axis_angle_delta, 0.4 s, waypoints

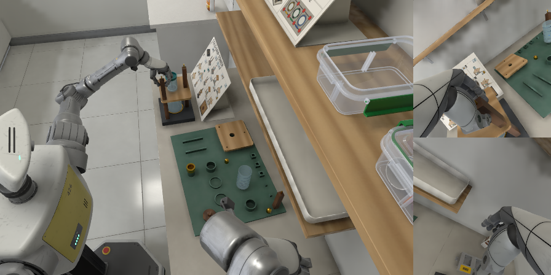R 657 -170 529, 0 0 -100, 100 0 0, 104, tips 9 -10 133, 25 112 135, 7 113 135, -11 113 131. L 310 730 280, 4 -1 -100, -99 -17 -3, 21, tips 15 -31 134, 25 -68 135, 7 -68 136, -11 -46 60. Base. Camera 510 -342 1200, 1 62 -78, 100 -1 0

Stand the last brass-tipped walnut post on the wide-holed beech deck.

right position: 0.0 0.0 0.0
left position: 0.0 0.0 3.3; gripper: 4.3; thumb: -0.2 1.1 0.0; index: 0.0 -1.3 0.0; middle: 0.0 -1.2 0.0; ring: 0.0 0.1 0.6
base: 0.0 0.0 0.0
